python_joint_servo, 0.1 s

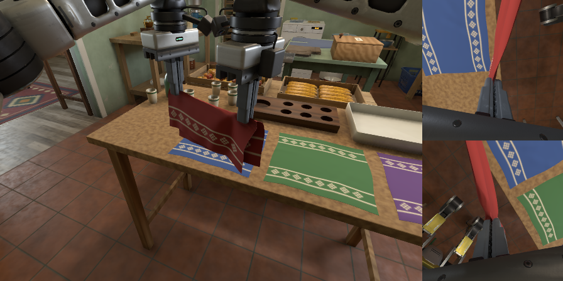R joints 110 4 -84 68 106 -104 8, 457 26 993, 0 0 -100, 86 -51 0, 2. L joints 108 24 -87 56 98 -108 -87, 554 191 992, -1 0 -100, -86 50 1, 2. Torso joints 273. Base. Head 12 35. Camera 126 18 1163, 80 17 -57, 21 -98 0
right.servo_j([1.914, 0.067, -1.472, 1.184, 1.852, -1.808, 0.136])
right.gripper.move(0.002)
left.servo_j([1.877, 0.422, -1.518, 0.978, 1.714, -1.880, -1.511])
left.gripper.move(0.002)
torso.move(0.273)
base.move(0.000, 0.000, 0.000)
head.move(0.210, 0.610)

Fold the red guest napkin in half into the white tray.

right.servo_j([1.915, 0.067, -1.472, 1.185, 1.853, -1.809, 0.137])
right.gripper.move(0.003)
left.servo_j([1.878, 0.421, -1.517, 0.977, 1.714, -1.879, -1.512])
left.gripper.move(0.003)
base.move(0.000, 0.000, -0.121)
head.move(0.209, 0.610)
